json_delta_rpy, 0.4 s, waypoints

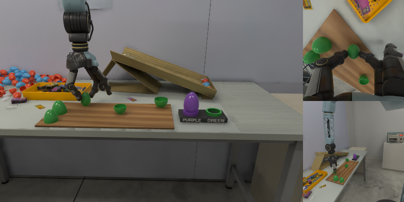R 669 36 61, 1 0 -100, 77 -64 0, 29, tips 0 -27 175, 30 101 174, 0 26 178, -30 95 176. Camera -148 -324 355, 93 10 -35, 11 -99 1

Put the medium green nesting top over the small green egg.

{"arm": {"position": {"x": -30.7, "y": -87.8, "z": 42.7}, "rotation": {"roll": -0.1, "pitch": 0.0, "yaw": -0.1}, "grip": 0.09, "thumb": {"thumb_x": 0.0, "thumb_y": 7.6, "thumb_z": -2.0}, "index": {"index_x": 0.0, "index_y": 6.0, "index_z": -4.2}, "middle": {"middle_x": 0.0, "middle_y": -11.5, "middle_z": -3.0}, "ring": {"ring_x": 0.0, "ring_y": 0.0, "ring_z": -0.2}}}
